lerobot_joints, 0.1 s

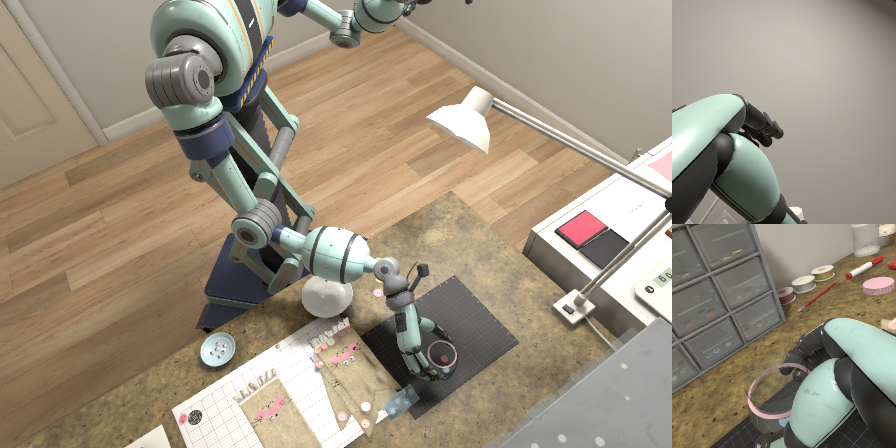R joints 14 13 5 74 139 52 -51, 613 -489 54, 76 -14 -64, -16 -99 2, 64, tips 16 10 125, 21 88 125, 4 90 125, -13 87 122. L joints 32 29 -20 126 58 -30 70, 511 44 556, 6 -100 5, -92 -8 -39, 96, tips 15 12 123, 21 -106 124, 4 -106 125, -13 -107 122. Torso joints 486. Camera 556 -892 1044, -20 58 -79, 97 21 -9
{"right_j1.pos": 13.8, "right_j2.pos": 12.9, "right_j3.pos": 4.6, "right_j4.pos": 73.5, "right_j5.pos": 138.6, "right_j6.pos": 51.7, "right_j7.pos": -50.8, "right_grip.pos": 66, "right_thumb_x.pos": 15.6, "right_thumb_y.pos": 10.2, "right_thumb_z.pos": 124.6, "right_index_x.pos": 21.0, "right_index_y.pos": 87.8, "right_index_z.pos": 125.3, "right_middle_x.pos": 3.9, "right_middle_y.pos": 89.8, "right_middle_z.pos": 125.3, "right_ring_x.pos": -12.8, "right_ring_y.pos": 86.9, "right_ring_z.pos": 121.6, "left_j1.pos": 31.5, "left_j2.pos": 29.4, "left_j3.pos": -19.7, "left_j4.pos": 126.5, "left_j5.pos": 58.4, "left_j6.pos": -30.1, "left_j7.pos": 70.4, "left_grip.pos": 100, "left_thumb_x.pos": 15.0, "left_thumb_y.pos": 12.0, "left_thumb_z.pos": 123.1, "left_index_x.pos": 21.1, "left_index_y.pos": -105.6, "left_index_z.pos": 124.2, "left_middle_x.pos": 4.0, "left_middle_y.pos": -106.2, "left_middle_z.pos": 125.3, "left_ring_x.pos": -12.6, "left_ring_y.pos": -106.9, "left_ring_z.pos": 121.5, "t1.pos": 486.2}

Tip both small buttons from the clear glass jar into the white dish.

{"right_j1.pos": 13.4, "right_j2.pos": 13.1, "right_j3.pos": 4.8, "right_j4.pos": 75.6, "right_j5.pos": 139.7, "right_j6.pos": 52.9, "right_j7.pos": -52.4, "right_grip.pos": 50, "right_thumb_x.pos": 16.6, "right_thumb_y.pos": 38.8, "right_thumb_z.pos": 119.6, "right_index_x.pos": 20.2, "right_index_y.pos": 68.9, "right_index_z.pos": 124.4, "right_middle_x.pos": 4.0, "right_middle_y.pos": 79.9, "right_middle_z.pos": 124.4, "right_ring_x.pos": -12.5, "right_ring_y.pos": 82.1, "right_ring_z.pos": 121.6, "left_j1.pos": 31.5, "left_j2.pos": 29.5, "left_j3.pos": -19.6, "left_j4.pos": 126.6, "left_j5.pos": 58.4, "left_j6.pos": -30.1, "left_j7.pos": 70.5, "left_grip.pos": 100, "left_thumb_x.pos": 15.0, "left_thumb_y.pos": 11.9, "left_thumb_z.pos": 123.1, "left_index_x.pos": 21.1, "left_index_y.pos": -105.6, "left_index_z.pos": 124.2, "left_middle_x.pos": 4.0, "left_middle_y.pos": -106.2, "left_middle_z.pos": 125.3, "left_ring_x.pos": -12.6, "left_ring_y.pos": -106.9, "left_ring_z.pos": 121.5, "t1.pos": 486.2}
